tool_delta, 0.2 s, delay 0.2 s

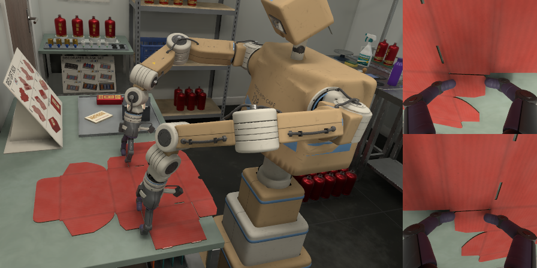R -212 678 1021, -14 96 -24, 36 -18 -92, 49, tips 0 -34 131, 0 32 131. L -109 678 722, -25 96 11, 28 18 -94, 49, tips 0 34 131, 0 -32 131. Base. Camera 685, 5 47 88, 100 -10 0

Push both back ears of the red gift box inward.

R492490500500500504497t500504500i500501500 L482503503502500503497t500497499i500500500 B500500500
